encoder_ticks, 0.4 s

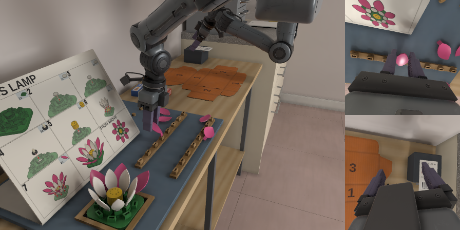R joints -5 3 -1 123 30 -79 -51, 494 -309 133, 60 -11 -79, 27 -90 33, 94. L joints 68 93 -101 124 -56 -20 -61, 287 448 66, 10 2 -99, 8 -100 -1, 31. Torso joints 437. Base. Camera -158 1121 512, 43 -78 -46, -88 -48 0
1993,2079,2034,3445,2388,1144,1464,94,2817,3102,902,3455,1412,1817,1359,31,437,0,0,2048

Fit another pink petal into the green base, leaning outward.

1993,2079,2033,3446,2388,1144,1464,94,2828,3157,925,3482,1390,1840,1357,29,437,0,0,2048
